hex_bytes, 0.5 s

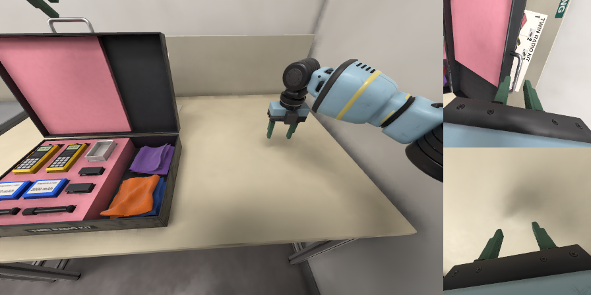R 209 348 413, 0 100 0, 100 0 -3, 61. L -406 7 486, -4 73 69, -5 -69 72, 28. Base. Head 0 45. Camera 421, 0 71 71, 100 0 0

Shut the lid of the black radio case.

8008008008008008007288077FF8A5800800800C64800800800800800
